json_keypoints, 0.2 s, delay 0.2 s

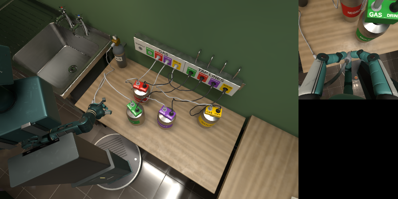R 181 -177 225, 18 -45 -88, -96 12 -26, 12, tips 0 -13 149, 14 8 150, -13 7 150. Base. Camera -305 -285 1293, 38 -15 -91, -41 -91 -2
{"arm": {"points": [158.9, -123.4, 330.3, 196.4, -178.7, 229.4, 165.3, -175.0, 221.0], "thumb": [0.0, -13.3, 149.0], "index": [13.6, 7.9, 149.5], "middle": [-12.7, 7.3, 149.8]}, "base": [0.0, 0.0, 0.000]}

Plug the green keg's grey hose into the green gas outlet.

{"arm": {"points": [206.9, -134.4, 365.4, 282.5, -180.1, 279.4, 231.8, -200.7, 264.4], "thumb": [-1.0, 17.3, 126.4], "index": [-26.5, -12.7, 109.9], "middle": [28.4, -17.7, 103.7]}, "base": [-0.1, 0.0, 0.000]}
